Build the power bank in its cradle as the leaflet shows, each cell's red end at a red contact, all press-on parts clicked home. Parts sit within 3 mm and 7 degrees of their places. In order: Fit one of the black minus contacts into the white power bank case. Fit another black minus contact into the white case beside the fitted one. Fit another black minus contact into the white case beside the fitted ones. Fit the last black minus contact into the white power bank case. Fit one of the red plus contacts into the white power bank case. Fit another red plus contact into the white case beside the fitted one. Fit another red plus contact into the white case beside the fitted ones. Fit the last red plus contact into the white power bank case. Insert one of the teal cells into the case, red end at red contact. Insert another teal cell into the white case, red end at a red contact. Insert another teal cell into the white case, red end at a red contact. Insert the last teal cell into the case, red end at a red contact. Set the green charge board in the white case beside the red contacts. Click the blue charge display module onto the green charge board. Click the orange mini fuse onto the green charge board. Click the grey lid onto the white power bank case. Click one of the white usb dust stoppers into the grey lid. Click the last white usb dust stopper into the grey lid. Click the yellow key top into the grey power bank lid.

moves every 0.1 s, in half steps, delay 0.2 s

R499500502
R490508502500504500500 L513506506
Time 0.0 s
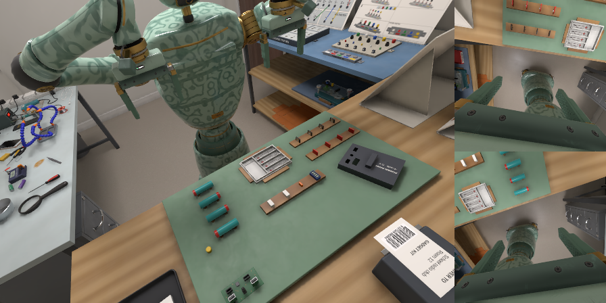C543 R443566367501600499409500459110e374531377 L532572418500600500409501459110e579529471

R472522503500512500500 L530516516
R454540504500524500500 L551528523
R440554506500536500500 L567536531
R438556507502540501500 L573538533
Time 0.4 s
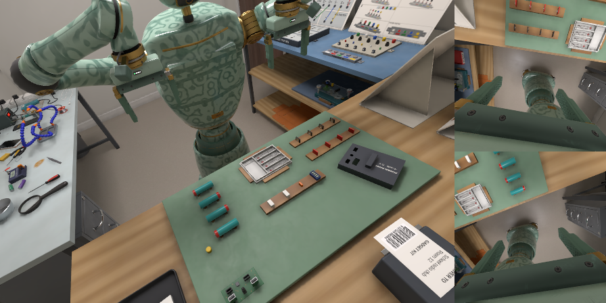C543 R439569367501600499406500465110e371533378 L536574420500600500409500459110e581531473

R442550507502536501500 L567534531500500500500
R454540504499526502500 L553528524
R466530502499516502500 L539520516
R479516502502508501500 L522512510
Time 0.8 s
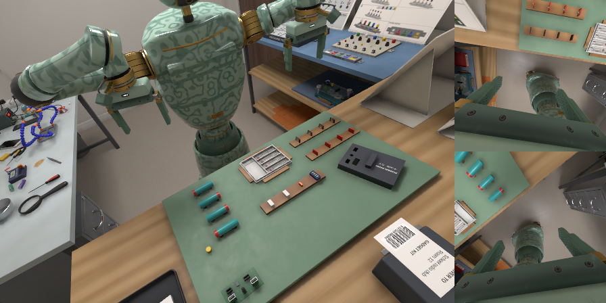C543 R427581369501600500400501492110e359542381 L551582427500600500409500459110e587541486

R490506502 L509504504
hold
hold
hold
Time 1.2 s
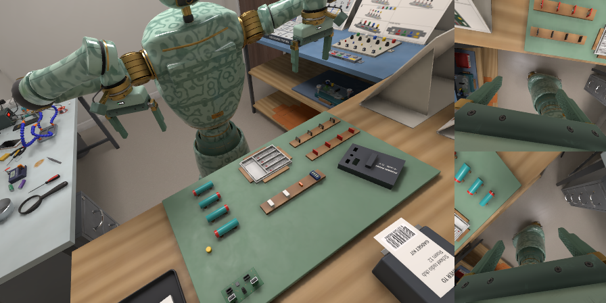C543 R423584369500600500400500497110e354546383 L555584428500600500409500459110e588545490

hold
hold
L499498502
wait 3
B501500500
R499498502 B504499501
B507498503
B511497504
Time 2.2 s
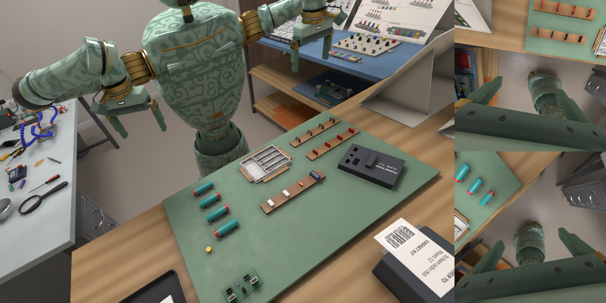C543 R423584369500600500400500497110e354545383 L555584428500600500409500459110e588545490

B514496505
B517495506
B520495507
B523494508
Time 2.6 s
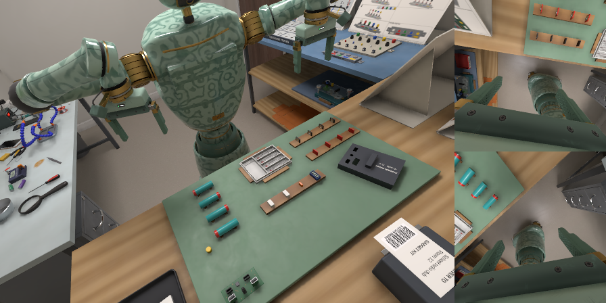C543 R425584364500600500400500496110e356545378 L556584425500600500409500458110e589545487

B524494508
B525493509
B525493509
B526493509
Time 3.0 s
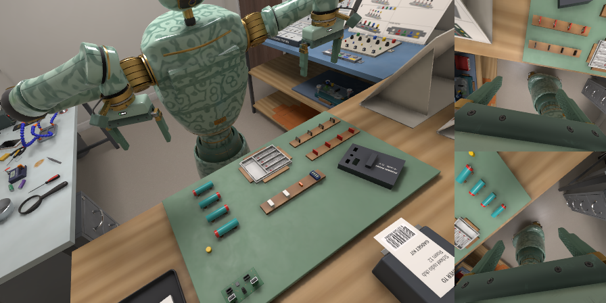C543 R430584354500600500400500493110e360545366 L560584418500600500410500456110e590545481

B525494508
B524494508
B522494508
B519495507
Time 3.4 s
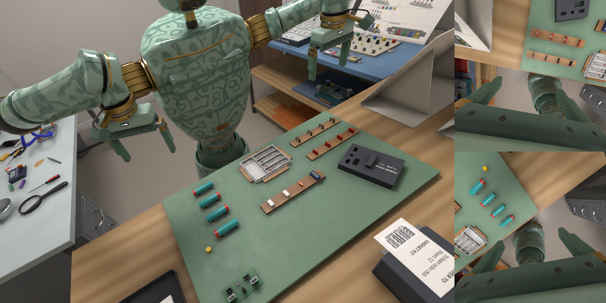C543 R435584342500600500400500491110e366545353 L564584410500600500412500453110e592545474

B517496506
B514496505
B511497504
B507498502
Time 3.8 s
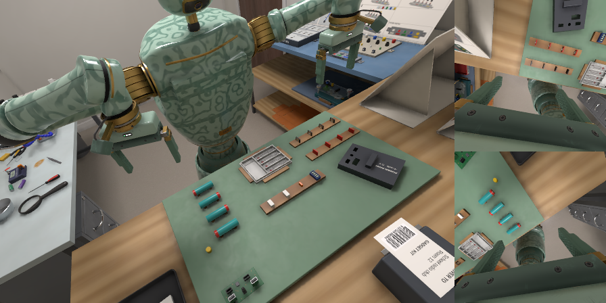C543 R440584333500600500401500489110e370545342 L567584403500600500413500452110e594545468

hold
hold
hold
hold
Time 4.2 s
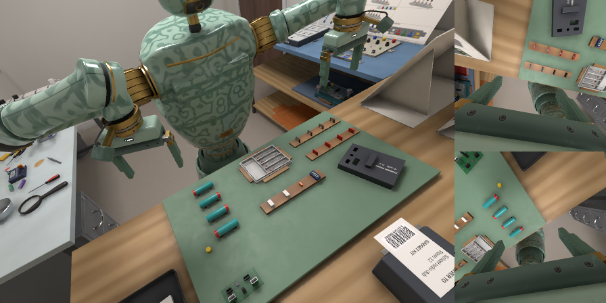C543 R442584330500600500401500488110e372545338 L568584401500600500413500451110e595545466

hold
L500522500500500500483
L500546500500500500460
L500570500500500500460
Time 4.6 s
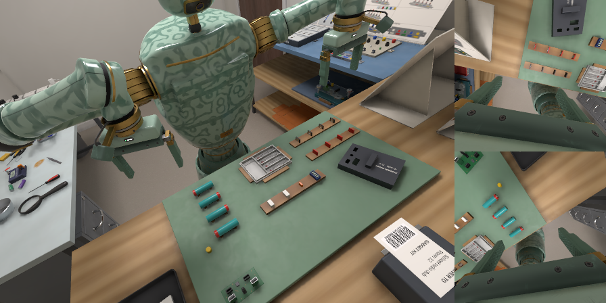C543 R442584330500600500401500488110e372545338 L568584401500600500413500451110e595545466

L501584498500500500460
L500590500498502499460
L500588500498502499488
L500576500
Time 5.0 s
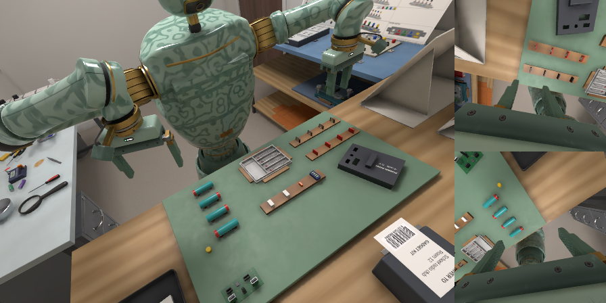C543 R442584330500600500401500488110e372545338 L568598401500600501413500451032e596551466

L500560500
L498540499
L500524500
L499512502
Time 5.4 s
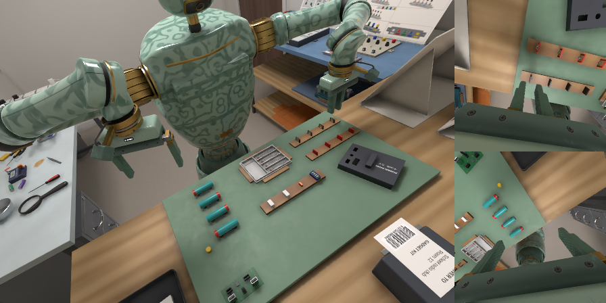C543 R442584330500600500401500488110e372545338 L568615401500600501412501452020e597558466

hold
hold
hold
hold
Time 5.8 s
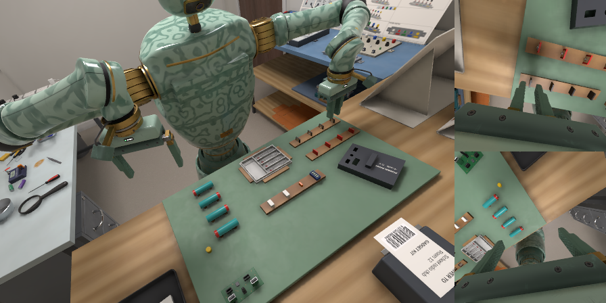C543 R442584330500600500401500488110e372545338 L568618401500600500413500452020e597560466

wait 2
L500512500
L500524500
L500524500
L500516500
L500508500
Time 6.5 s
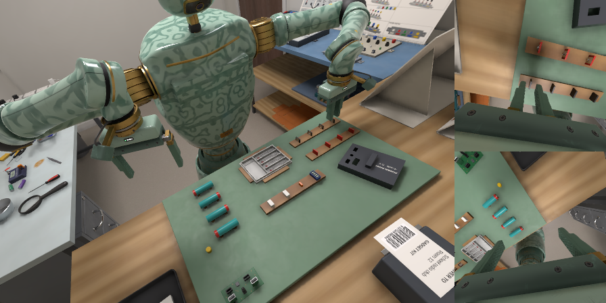C543 R442584330500600500401500488110e372545338 L568621400500600500412500452020e597561466

hold
hold
L499500502499500502480
hold
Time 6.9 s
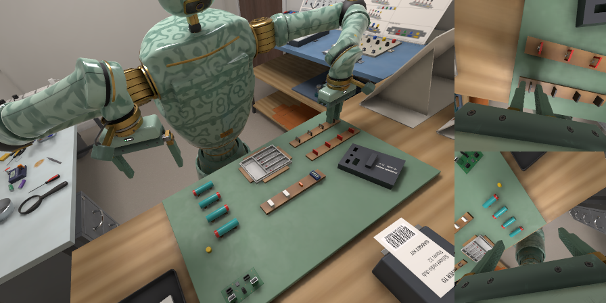C543 R442584330500600500401500488110e372545338 L568623400500600500413500452020e597562465

hold
hold
hold
hold
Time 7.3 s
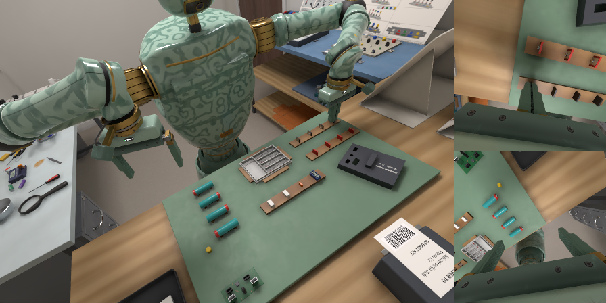C543 R442584330500600500401500488110e372545338 L568624400500600500413500452002e597562466

L498474499
L492450493
L470446476
L447456456
L430474442
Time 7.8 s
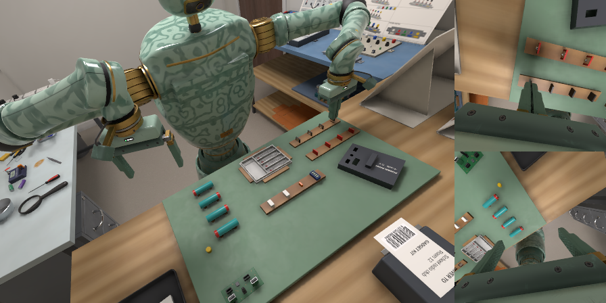C543 R442584330500600500401500488110e372545338 L567618400500600500413499452002e597560465

L421490437
L419498436
L418500433
L420500434
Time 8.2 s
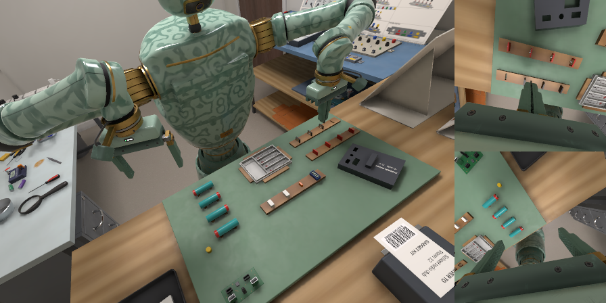C543 R442584330500600500401500488110e372545338 L554612388500600500413500452002e596554447

L419500436
L421500437
L426502440
L440516452
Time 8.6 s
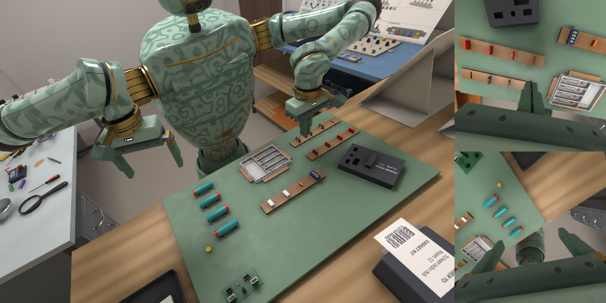C543 R442584330500600500401500488110e372545338 L537612374500600501412500452002e587551424

L457528466
L480530482
L494526494
L500514500
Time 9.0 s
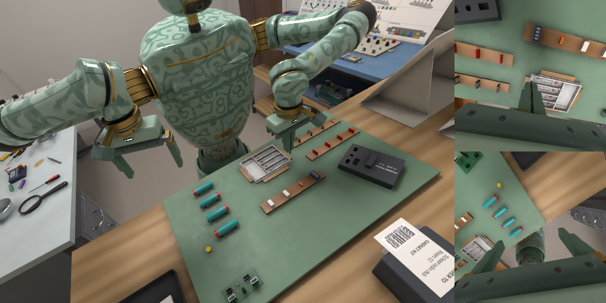C543 R442584330500600500401500488110e372545338 L524615363500600501413500452002e577552410

hold
hold
hold
hold
hold
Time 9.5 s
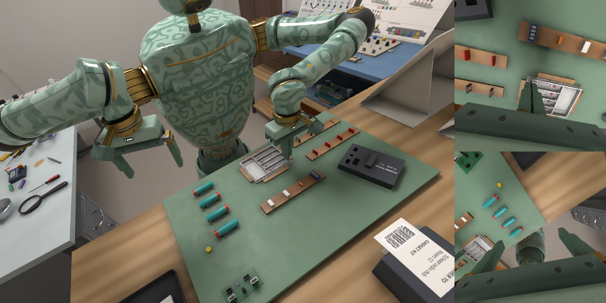C543 R442584330500600500401500488110e372545338 L523619363499600500413499452002e577555409

L499500502
L501502503
L501504503501500498500
L501508503
L500510500
L500510500
L499508502
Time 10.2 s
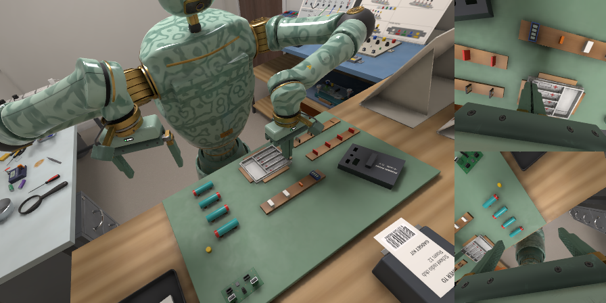C543 R442584330500600500401500488110e372545338 L523620363500600500413500452002e577555409

L499508502
L500508500
hold
L499500502
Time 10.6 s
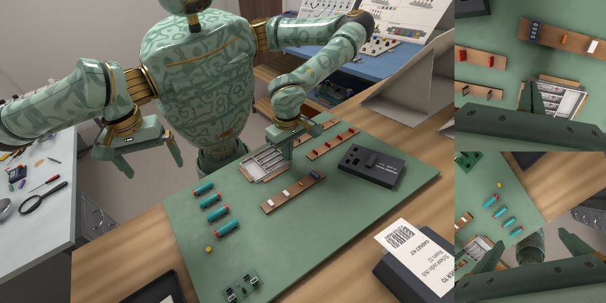C543 R442584330500600500401500488110e372545338 L523622363500600500413500452002e577556409

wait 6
L500500500500500500512
hold
hold
L499498502
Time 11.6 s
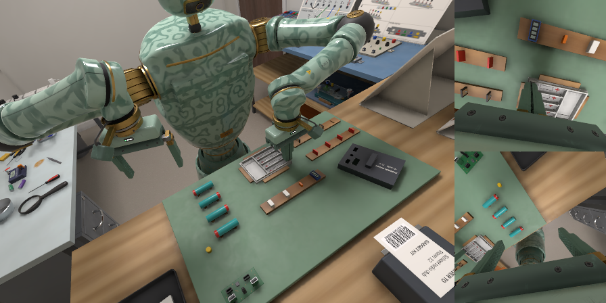C543 R442584330500600500401500488110e372545338 L523623363500600500413500452010e577557409

L501488503
L504470505
L518460517
L540468539500500500503
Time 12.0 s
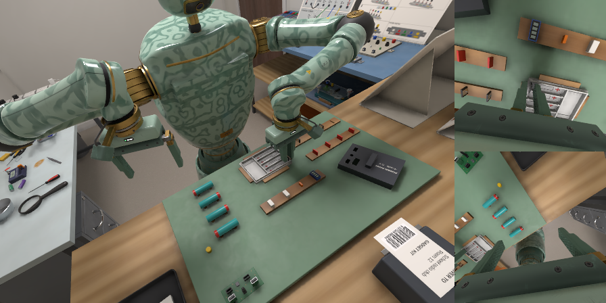C543 R442584330500600500401500488110e372545338 L523622363500600500413500452014e577556409

L560484557500500500504
L569494564
L569498564
L568500566500500500500
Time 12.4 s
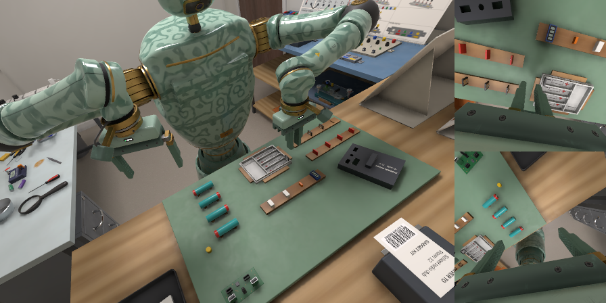C543 R442584330500600500401500488110e372545338 L531616370500600500412500452018e584552419

L570500567
L569500564
L561502555503500499503
L548506545
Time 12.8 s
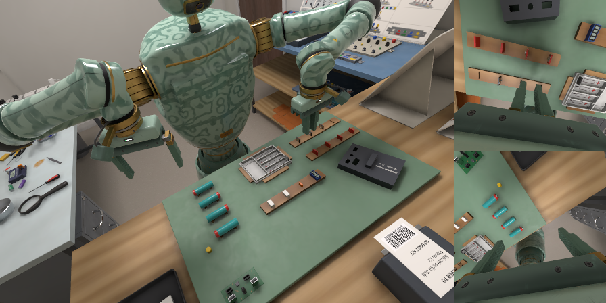C543 R442584330500600500401500488110e372545338 L546616384500600499413499452018e593554438

L532512532
L516518516
L504516505
hold
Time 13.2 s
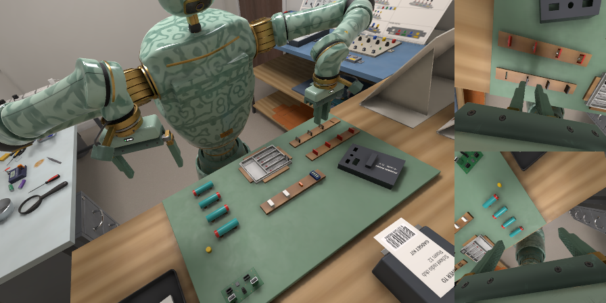C543 R442584330500600500401500488110e372545338 L556617394500600500412500452021e597556453

hold
hold
hold
hold
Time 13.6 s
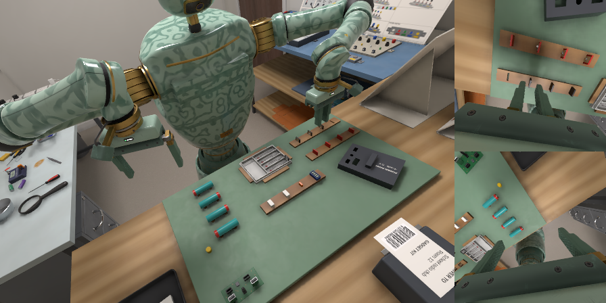C543 R442584330500600500401500488110e372545338 L557619394500600500413500452021e597557454

hold
L502510501
L502522501
L502522501
L500514500
hold
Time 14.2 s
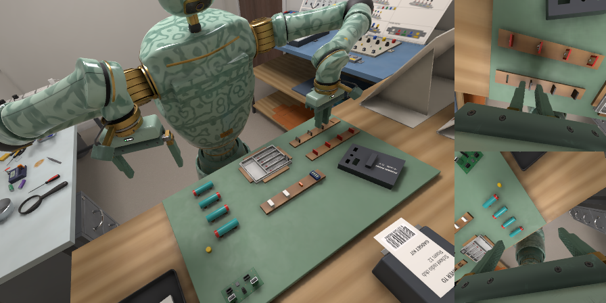C543 R442584330500600500401500488110e372545338 L557622394500600500412500452021e597559454

L500500500498500499500
L500500500498500499479
hold
hold
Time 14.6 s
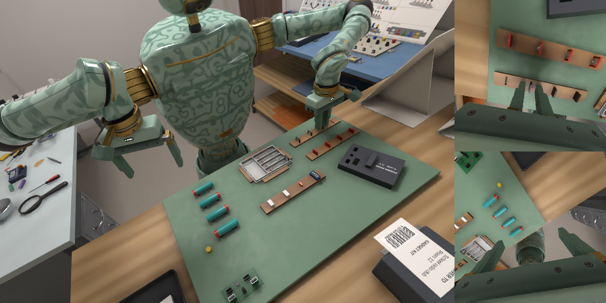C543 R442584330500600500401500488110e372545338 L557624394500600500412500452021e597560454

hold
hold
hold
L497476501
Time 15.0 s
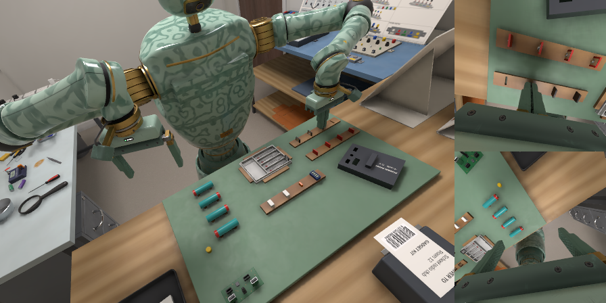C543 R442584330500600500401500488110e372545338 L557624394500600500413500452002e597560454

L493452496
L470446481
L446454462
L430472449
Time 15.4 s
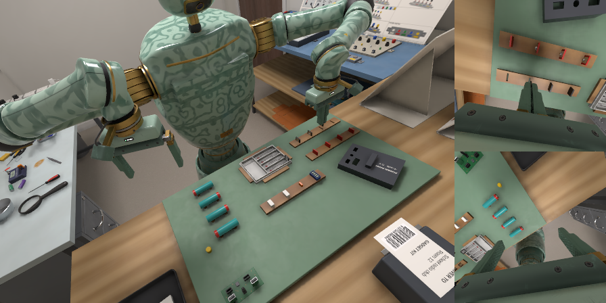C543 R442584330500600500401500488110e372545338 L556617393500600499413500451002e597557454

L421490444
L418498442
L416500441
L420500443e453498413
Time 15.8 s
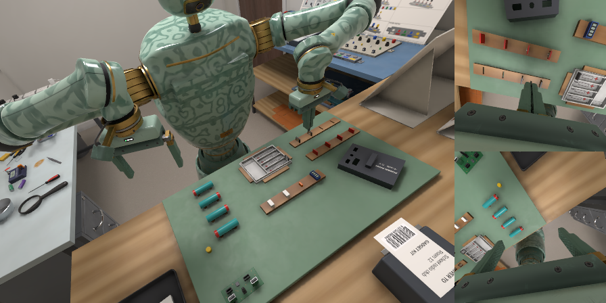C543 R442584330500600500401500488110e372545338 L541612382501600500413501452002e592551436

L425502446e450504421
L441516458
L460530473
L480532486
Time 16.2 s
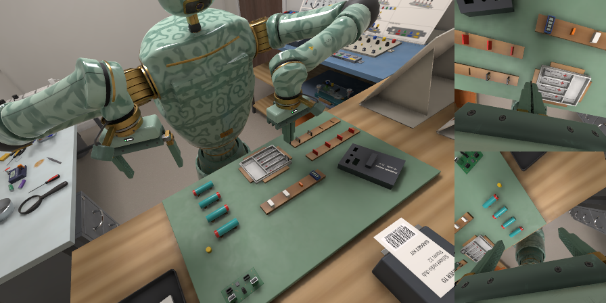C543 R442584330500600500401500488110e372545338 L524613370501600500412501452002e581549416

L495524497
L500512500
hold
L499500502
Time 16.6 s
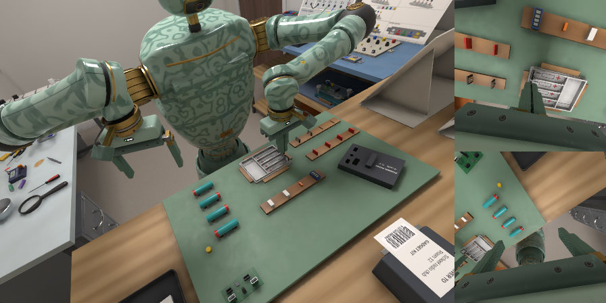C543 R442584330500600500401500488110e372545338 L521619368500600500413500452002e577553410

hold
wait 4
L500502500
L500504500
L500506500
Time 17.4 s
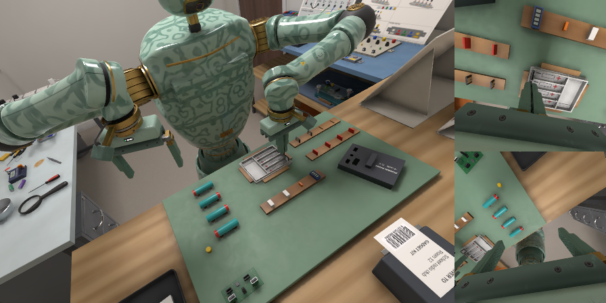C543 R442584330500600500401500488110e372545338 L521619368500600500413500452002e578553410

L500508500
L500508500
L499508502
L500510500
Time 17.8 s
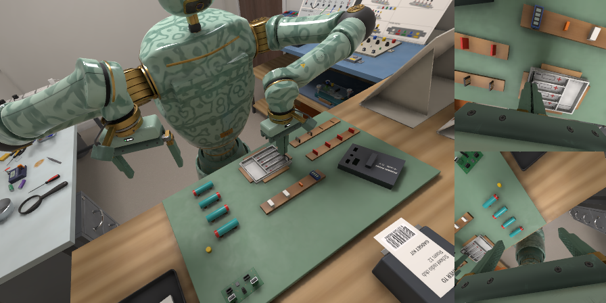C543 R442584330500600500401500488110e372545338 L521621367500600500413500452002e577554410

L500508500
L500506500
hold
hold
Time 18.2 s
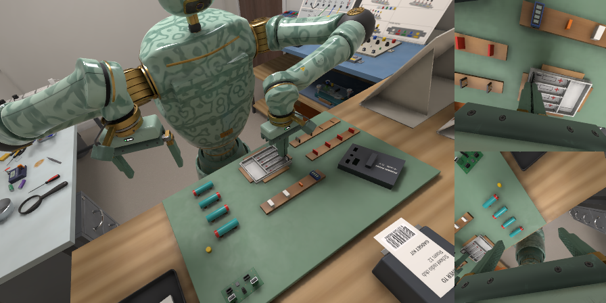C543 R442584330500600500401500488110e372545338 L521622367500600500412500452002e577556410

hold
L500500500500500500512
hold
hold
L499500502
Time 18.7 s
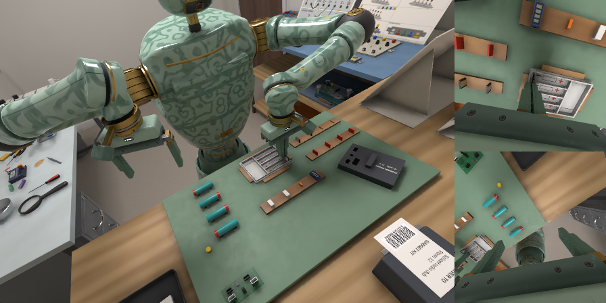C543 R442584330500600500401500488110e372545338 L521623367500600500412500452002e577556410

L503486506
L510464510
L530460524500500500504
L557476546
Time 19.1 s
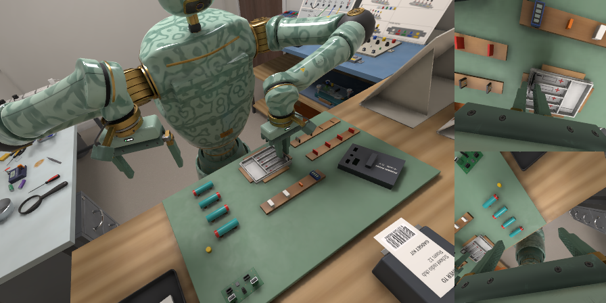C543 R442584330500600500401500488110e372545338 L521622368500600500413500452014e578555410

L576490564
L582498567
L576500561e546516593
L564502553
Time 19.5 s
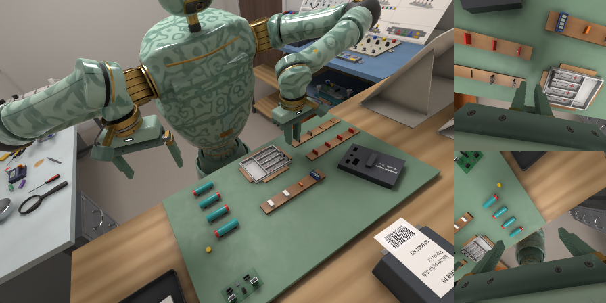C543 R442584330500600500401500488110e372545338 L532616376500600499413500452018e586552423

L545508539502500501503
L523516520
L508514507501500498500
L502508501
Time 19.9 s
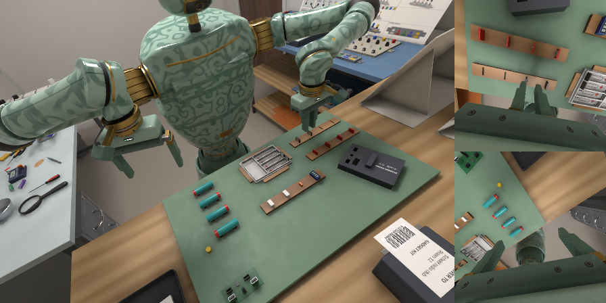C543 R442584330500600500401500488110e372545339 L545617388499600499412499452019e594555440

hold
hold
hold
L499498502
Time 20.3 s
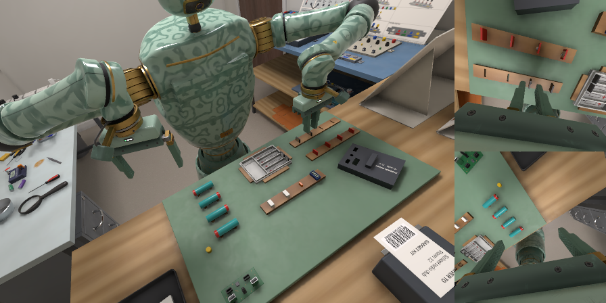C543 R442584330500600500401500488110e372545339 L546619388500600500412500452021e594556441

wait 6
L502510501
L502522501
L500522500
L499514502
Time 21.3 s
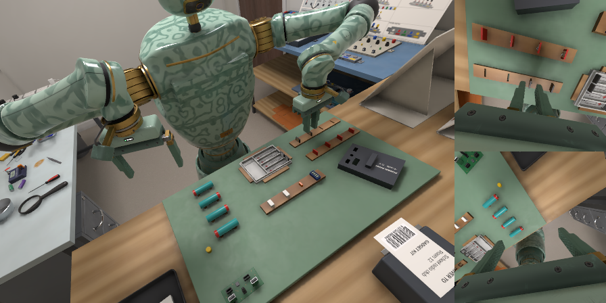C543 R442584330500600500401500488110e372545338 L546620388500600500412500452021e594557441

L499506502
hold
hold
L500498500500500500479
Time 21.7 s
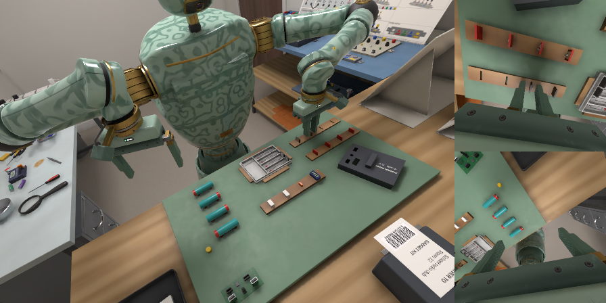C543 R442584330500600500401500488110e372545338 L547624388500600500412500452021e595559441

hold
hold
hold
hold
